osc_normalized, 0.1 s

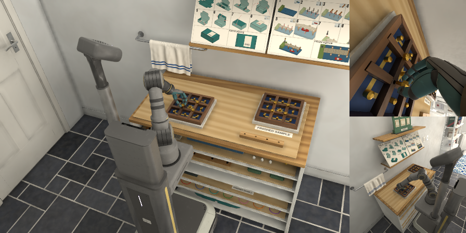R 429 77 78, -28 -42 -86, 92 -38 -11, 15, tips 12 25 104, 18 51 105, 3 53 105. Base. Camera -837 -626 1341, 63 38 -68, 43 -90 -11

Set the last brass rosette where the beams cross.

[0.000, 0.000, -0.003, 0.000, 0.000, 0.000, 0.99, 0.000, 0.000, 0.000, 0.000, 0.000, 0.000, 0.000, 0.000, 0.000, 0.000, 0.000, 0.000]
